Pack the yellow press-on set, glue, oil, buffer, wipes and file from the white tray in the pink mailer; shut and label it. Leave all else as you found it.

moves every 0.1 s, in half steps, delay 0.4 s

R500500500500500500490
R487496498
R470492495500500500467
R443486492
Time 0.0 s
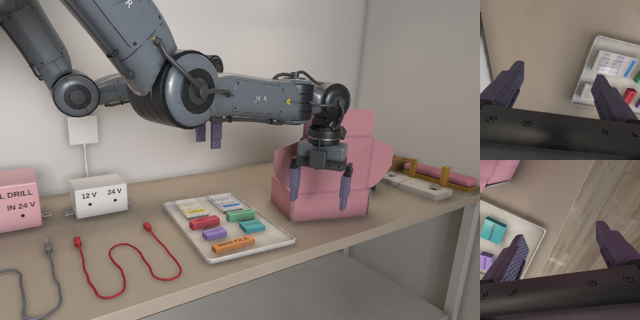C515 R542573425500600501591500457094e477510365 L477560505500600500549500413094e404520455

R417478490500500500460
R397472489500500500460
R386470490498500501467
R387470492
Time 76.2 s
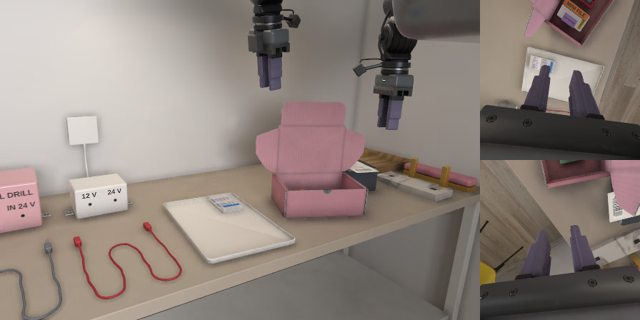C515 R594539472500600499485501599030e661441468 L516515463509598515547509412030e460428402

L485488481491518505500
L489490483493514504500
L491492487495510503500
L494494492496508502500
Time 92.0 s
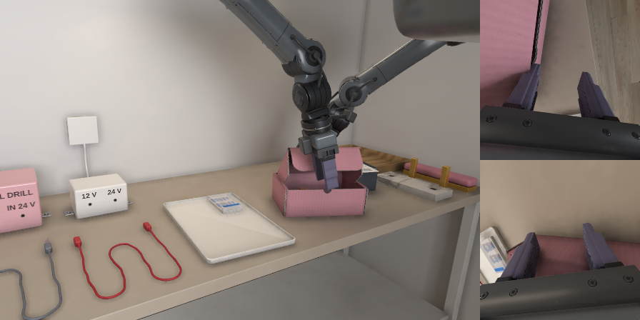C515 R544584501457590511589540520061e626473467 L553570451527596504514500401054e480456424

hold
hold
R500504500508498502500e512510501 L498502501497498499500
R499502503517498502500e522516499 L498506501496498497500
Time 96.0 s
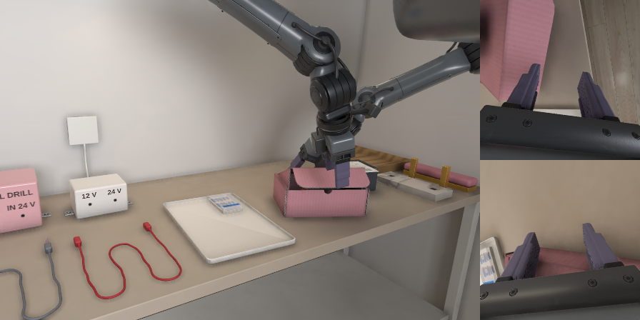C515 R545583503455582536589537528061e641489463 L555561438523590538514536408054e473458419

R502500495478500498500
R503500496487500498500
hold
hold
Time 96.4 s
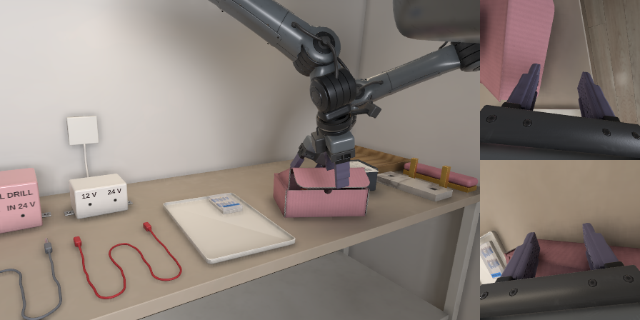C515 R545584501457589517590540519061e637488463 L555561438523590538514536408054e473458419

L502512490491502500500
L500528479481504499500
L499540473476506497500
L497548472473506496500
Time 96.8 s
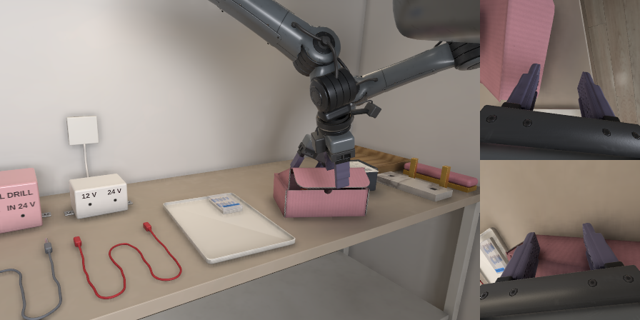C515 R545584500458590510590540516061e634488463 L555561438523590538514536408054e473458419

L499542485477504499500
L500532500486502499500
R499502503 L500518516493502499500
R499502503498498501500 L495508525
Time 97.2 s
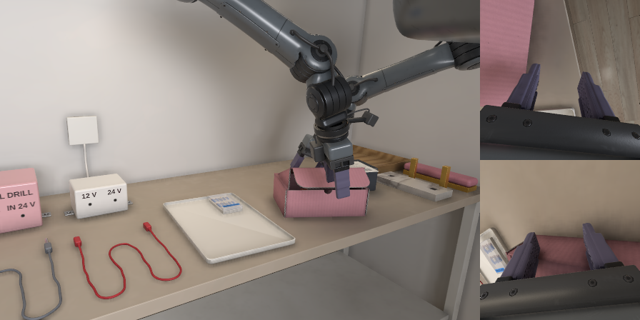C515 R545584500458590510590540516061e634488463 L555568433525594524511522403054e473461419

L496502531
R501500502 L498502530
L500504521
L498506510
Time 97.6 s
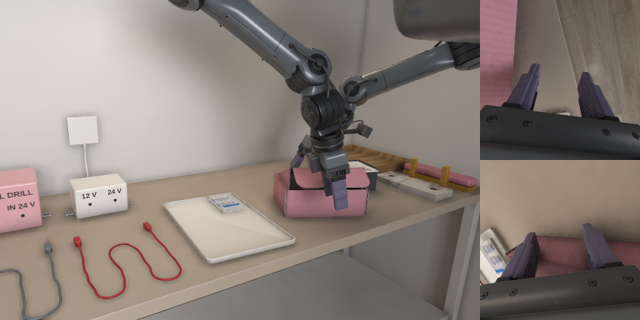C515 R545585500458590510590540516061e634488463 L555574434526596514509512401054e475464420

L500510504
L499512503
L499516503504500500500
L498520505509500500500e495526491
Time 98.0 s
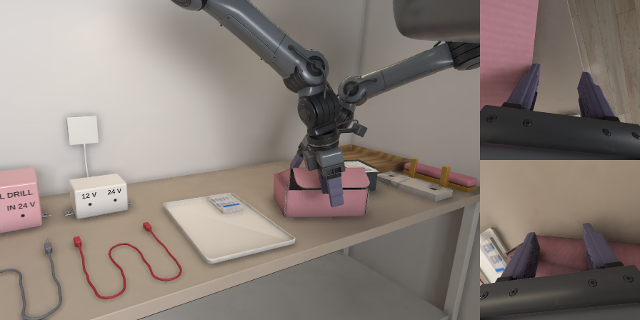C515 R545585501458590509590541517061e633488463 L554575440526596514509512401054e476464420

L499526512512500501500e492542484
L500524516512498501500
R501500502502500499500 L497494520500498500500
L497464524487500500500
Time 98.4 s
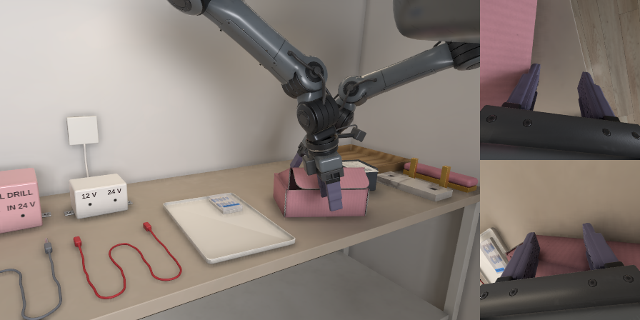C515 R545585501458590509590540517061e633488463 L554578440526595516509514401054e476466420

R498500501503500501500 L498448530481500499500
R500500500503500501500 L497450529478500498500
R501502497503500501500 L498472526477500499500
R499502498504500500500 L498496526476500497500
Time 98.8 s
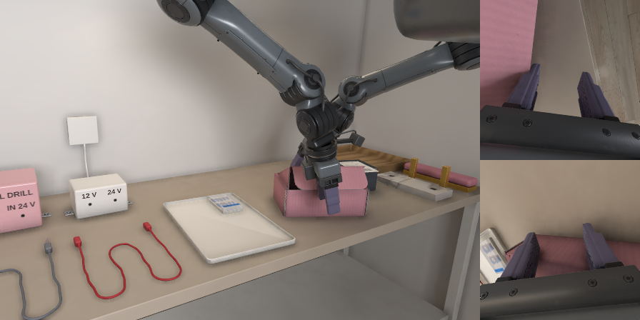C515 R545585501458590510590540517061e633488463 L554579444526595519510517402054e475471418

R500502500504500500500 L499504519480500497500
R499502498504500500500 L499502514486500499500
hold
hold
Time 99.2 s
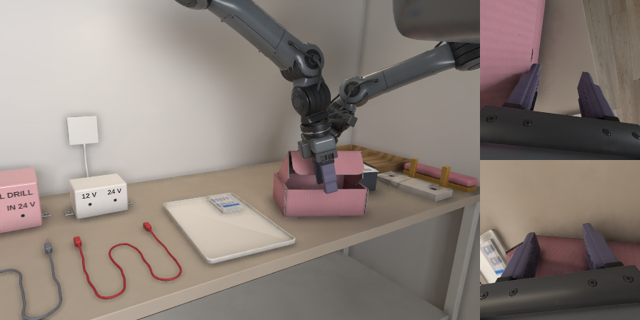C515 R545585501457590512590540518061e634488463 L553572450527596503510500400054e477463421

hold
hold
R500500496 L499498507497500499500
R500500496503498501500 L498500510496502500500
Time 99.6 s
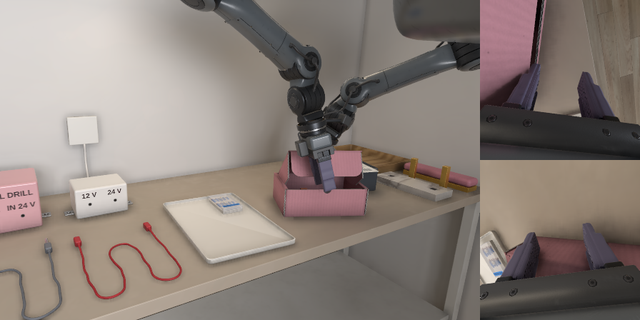C515 R545585502458589515590540518061e635488463 L553572452528596495510491401054e480464423

R501500497510498502500 L498500508
R500502500514500501500 L500502504
R500502500519500501500 L499506503505500502500
R499500503524500503500 L499510503512500501500
R499500503527500504500 L499510503516500500500
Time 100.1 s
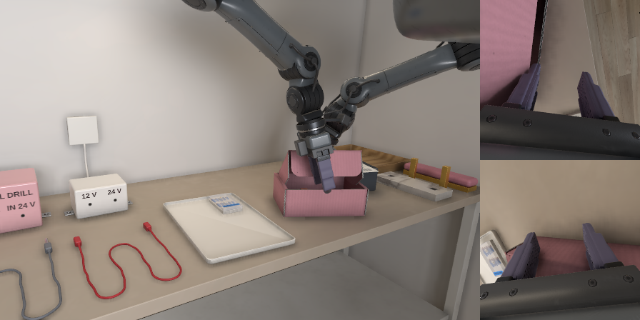C515 R545584501457589515590540519061e635488463 L553572453528596493509490401054e481464424

R501500502527500504500 L499510503519500501500
R501500502530500505500e517504498 L499508503522500502500
R500502500531500504500 L500506500522500502500
R502504499522500504500
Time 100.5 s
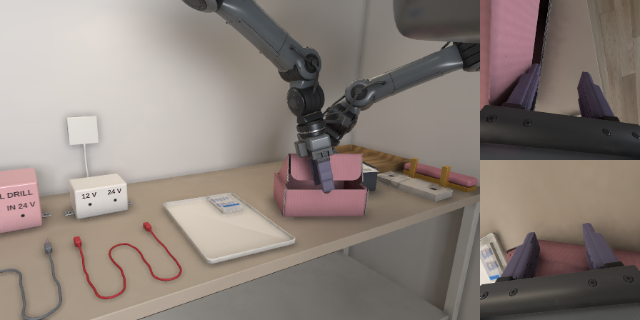C515 R545583502456586527589538525061e639488463 L552573454528596496509493401054e481465424

L500500500504500500500
hold
hold
hold
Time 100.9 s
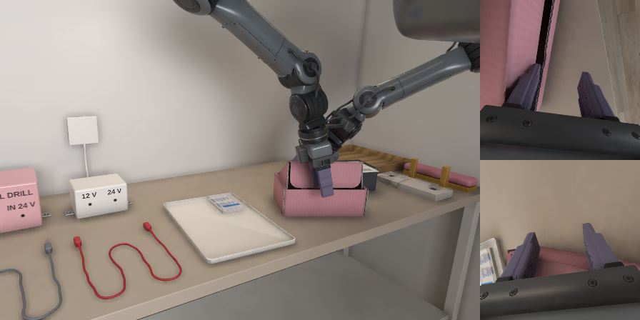C515 R545582504455578543589533532061e642489463 L552576454526596510509508401054e478466422

R502504499515500503500 L496502497511504499500
R501500502527500504500 L494502492521506500500
R502502499530500505500 L495498482522504502500
R502500499530500505500 L499492478519502501500
